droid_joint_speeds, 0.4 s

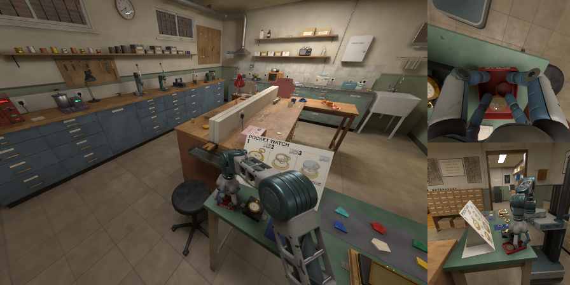R joints -28 -32 32 83 0 65 -4, 427 464 28, 0 0 -100, 44 90 0, 51, tips 0 -37 157, 34 0 158, 0 32 158, -34 0 158. Torso joints 543. Base. Camera 10 219 658, 67 53 -52, 62 -78 0

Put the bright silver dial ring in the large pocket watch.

[-0.01, 0.02, -0.04, -0.05, 0.00, 0.09, 0.00, 0.66, 0.000, 0.003, 0.001, 0.000, 0.000, 0.000, 0.000, 0.003, 0.001, 0.000, 0.000, 0.000, 0.000, 0.000, 0.000, 0.000]
